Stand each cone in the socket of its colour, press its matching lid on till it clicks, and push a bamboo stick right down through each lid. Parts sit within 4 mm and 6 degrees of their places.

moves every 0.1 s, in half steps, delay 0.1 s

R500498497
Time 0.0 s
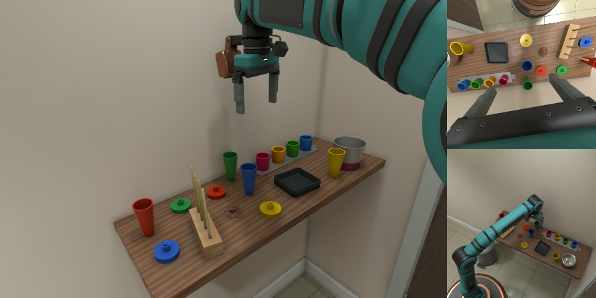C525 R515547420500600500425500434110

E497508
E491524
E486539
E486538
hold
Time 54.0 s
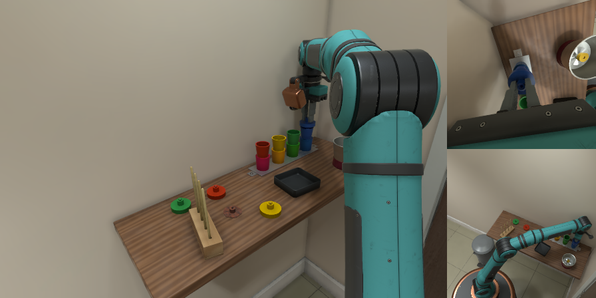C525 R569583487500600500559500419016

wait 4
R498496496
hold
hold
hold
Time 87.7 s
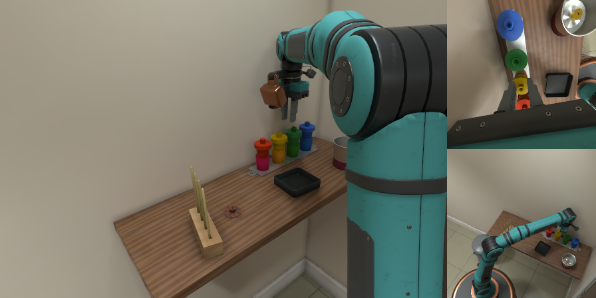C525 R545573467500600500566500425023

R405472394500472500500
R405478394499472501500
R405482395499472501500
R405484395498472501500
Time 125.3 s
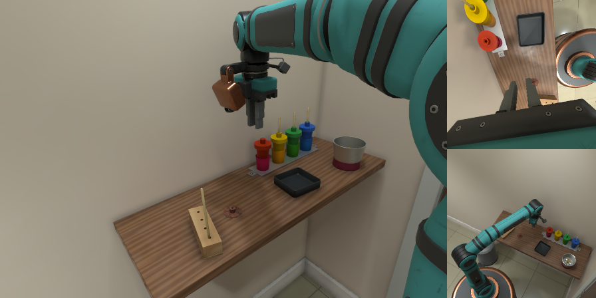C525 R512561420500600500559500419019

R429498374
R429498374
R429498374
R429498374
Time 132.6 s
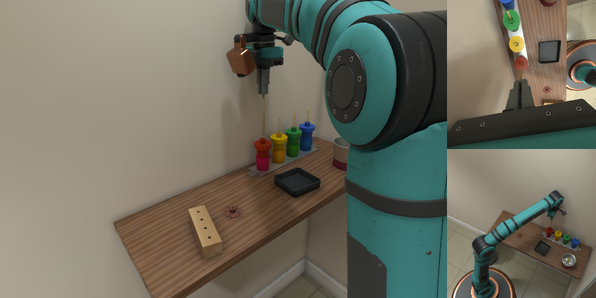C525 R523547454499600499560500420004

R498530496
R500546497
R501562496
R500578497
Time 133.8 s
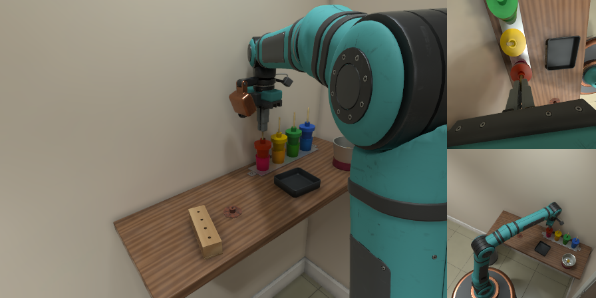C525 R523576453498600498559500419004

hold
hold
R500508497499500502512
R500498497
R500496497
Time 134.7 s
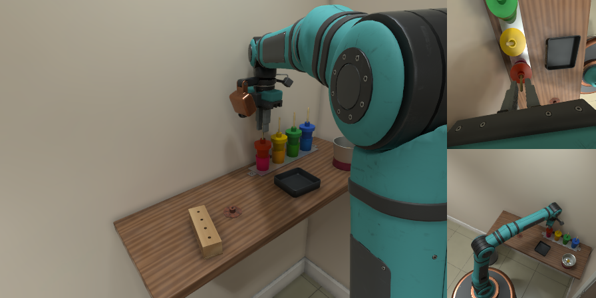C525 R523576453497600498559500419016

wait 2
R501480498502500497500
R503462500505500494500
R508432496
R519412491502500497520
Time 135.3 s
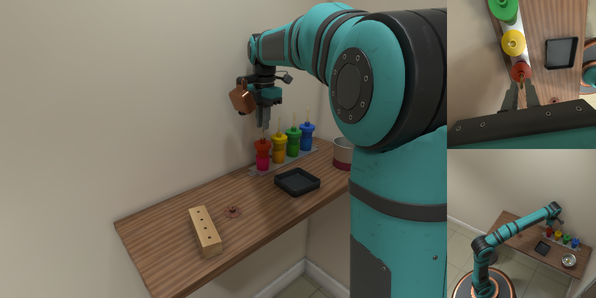C525 R523573454499600499559500419016

R541398485501500498500
R564398480
R581406475
R587422472
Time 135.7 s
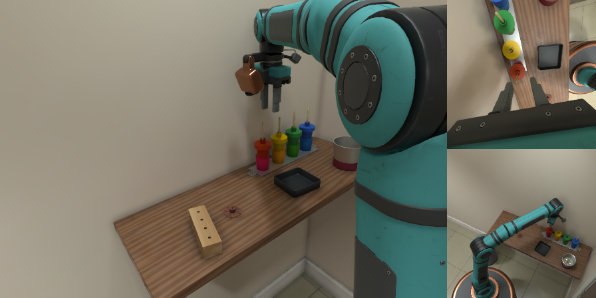C525 R530558452500600500559500419036

R581448475
R565474479
R542496486
R522508491
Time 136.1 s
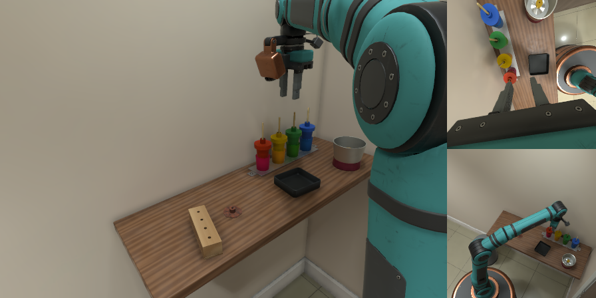C525 R543550448500600500559500419036

R508510496
hold
R501500496
hold
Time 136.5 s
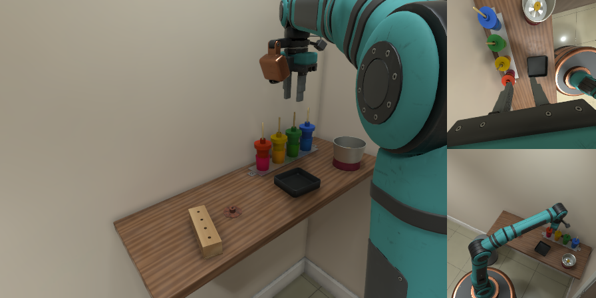C525 R545551448500600500559500419036

hold
hold
hold
hold
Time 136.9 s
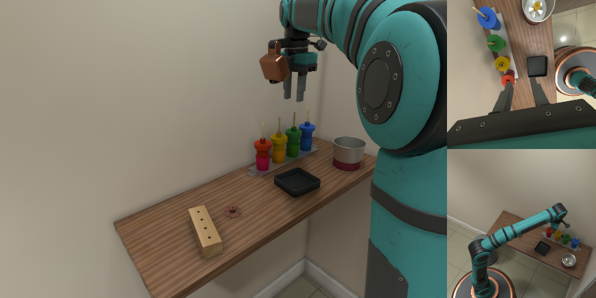C525 R545551448500600500559500419036

hold
hold
hold
hold
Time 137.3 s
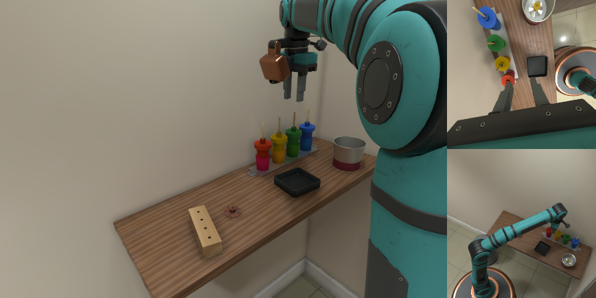C525 R545551448500600500559500419036

done
